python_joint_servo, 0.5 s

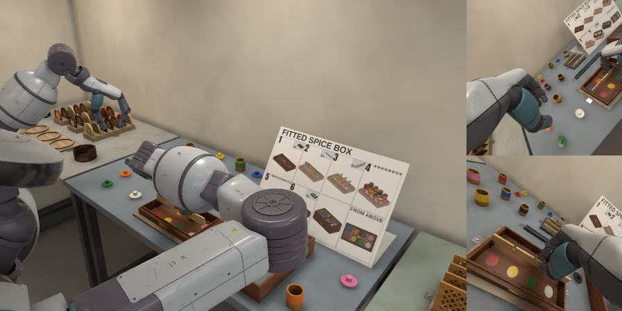R joints 134 1 -93 107 55 -86 90, 615 306 866, 6 0 -100, 95 31 6, 0, tips 21 47 153, 34 67 154, 8 66 154. L joints 5 75 76 115 88 -97 10, 496 620 1066, 0 0 -100, -100 0 0, 36, tips 21 -30 153, 30 -86 155, 6 -86 154. Torso joints 253. Base. Camera 238 -608 1511, 47 77 -43, 86 -51 1
right.servo_j([2.331, 0.017, -1.616, 1.863, 0.955, -1.504, 1.570])
right.gripper.move(0.000)
right.move_thumb(0.021, 0.047, 0.153)
right.move_index(0.034, 0.067, 0.154)
right.move_middle(0.008, 0.066, 0.154)
left.servo_j([0.084, 1.310, 1.328, 1.999, 1.531, -1.700, 0.176])
left.gripper.move(0.036)
left.move_thumb(0.021, -0.030, 0.153)
left.move_index(0.030, -0.086, 0.155)
left.move_middle(0.006, -0.086, 0.154)
torso.move(0.253)
base.move(0.000, 0.000, 0.000)

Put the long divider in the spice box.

right.servo_j([2.308, 0.029, -1.641, 1.873, 0.923, -1.477, 1.591])
right.move_thumb(0.026, 0.075, 0.141)
right.move_index(0.031, 0.054, 0.149)
right.move_middle(0.007, 0.052, 0.146)
left.servo_j([0.083, 1.309, 1.326, 2.000, 1.530, -1.698, 0.177])
torso.move(0.255)
